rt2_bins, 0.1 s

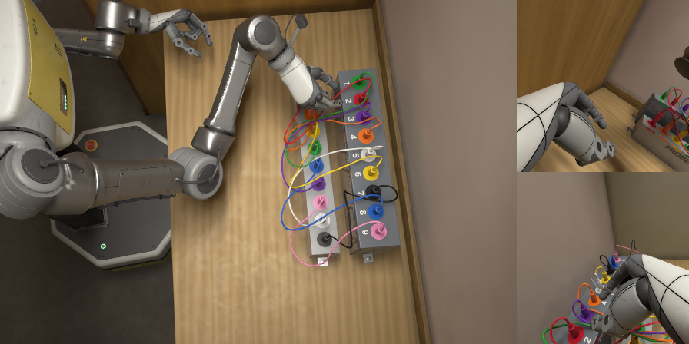R 702 -72 265, 72 -5 -69, -1 -100 6, 15, tips 15 29 134, 17 72 136, 7 47 80, -11 43 71. L 415 156 161, 54 -67 -50, -78 -63 0, 12, tips 15 -30 134, 17 -71 135, 7 -47 80, -11 -44 71. Base. Camera 443 -519 1460, 4 24 -97, 98 -18 -1

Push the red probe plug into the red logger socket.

0 114 125 135 128 128 128 218 128 128 128 128 128 128 128 128 128 128 128 128 128 128 128 128 128 128 225 128 128 128 128 128 128 128 128 128 128 128 128 128 128 128
